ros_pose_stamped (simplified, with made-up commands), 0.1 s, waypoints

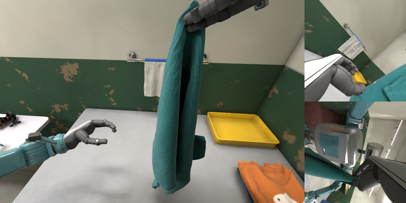R 382 -31 602, -8 82 -56, -100 -10 0, 0, tips 8 44 121, 18 51 124, 3 57 125. L 434 188 270, -15 -99 1, -99 15 0, 42, tips 16 -18 124, 21 -75 126, 4 -75 125. Base. Head 6 36. Camera 147 9 623, 81 8 -58, 10 -99 0
right_pose: {position: {x: 0.3821, y: -0.0305, z: 0.6020}, orientation: {x: -0.656, y: 0.592, z: 0.346, w: 0.315}}
right_gripper: {position: 0.0000}
right_thumb: {thumb_x: 0.0084, thumb_y: 0.0440, thumb_z: 0.1212}
right_index: {index_x: 0.0176, index_y: 0.0505, index_z: 0.1236}
right_middle: {middle_x: 0.0034, middle_y: 0.0572, middle_z: 0.1248}
left_pose: {position: {x: 0.4341, y: 0.1879, z: 0.2703}, orientation: {x: 0.459, y: -0.535, z: 0.464, w: 0.537}}
left_gripper: {position: 0.0421}
left_thumb: {thumb_x: 0.0156, thumb_y: -0.0181, thumb_z: 0.1243}
left_index: {index_x: 0.0206, index_y: -0.0753, index_z: 0.1256}
left_middle: {middle_x: 0.0042, middle_y: -0.0752, middle_z: 0.1252}
base: {forward: 0.0000, left: 0.0000, turn_left: 0.000}
head: {pan: 0.101, tilt: 0.621}

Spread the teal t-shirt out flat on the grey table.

right_pose: {position: {x: 0.3756, y: -0.0311, z: 0.6021}, orientation: {x: -0.671, y: 0.575, z: 0.355, w: 0.306}}
right_thumb: {thumb_x: 0.0176, thumb_y: 0.0633, thumb_z: 0.1125}
right_index: {index_x: 0.0200, index_y: 0.0375, index_z: 0.1174}
right_middle: {middle_x: 0.0048, middle_y: 0.0497, middle_z: 0.1211}
left_pose: {position: {x: 0.4327, y: 0.1851, z: 0.2701}, orientation: {x: 0.453, y: -0.544, z: 0.453, w: 0.542}}
left_gripper: {position: 0.0412}
left_thumb: {thumb_x: 0.0155, thumb_y: -0.0183, thumb_z: 0.1242}
left_middle: {middle_x: 0.0042, middle_y: -0.0755, middle_z: 0.1253}
base: {forward: -0.0001, left: -0.0001, turn_left: 0.000}
head: {pan: 0.095, tilt: 0.634}
